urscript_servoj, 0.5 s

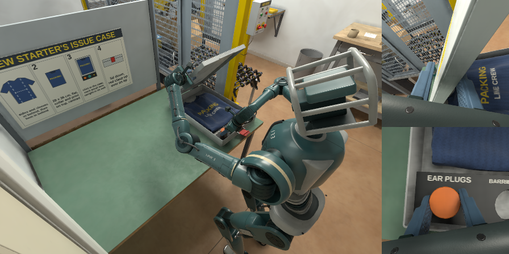R joints 85 37 -101 126 -130 76 81, 422 -79 61, 46 12 -88, 26 -97 1, 40. L joints 81 12 -45 55 99 -61 -82, 662 -33 348, 31 -89 -33, -78 -5 -62, 33. Torso joints 347. Base. Camera -33 642 907, 51 -50 -70, -68 -73 2
servoj([1.4771, 0.6429, -1.7591, 2.1952, -2.2690, 1.3225, 1.4118]) # right
rq_move(161) # right
servoj([1.4166, 0.2017, -0.7909, 0.9544, 1.7235, -1.0602, -1.4252]) # left
rq_move(179) # left
set_torso([0.347])
set_base([0.000, 0.000, 0.0000])

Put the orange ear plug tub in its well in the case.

servoj([1.4656, 0.6394, -1.7621, 2.1918, -2.2819, 1.3216, 1.4153]) # right
rq_move(175) # right
servoj([1.4166, 0.2014, -0.7906, 0.9535, 1.7238, -1.0605, -1.4252]) # left
set_base([0.000, 0.000, -0.0002])
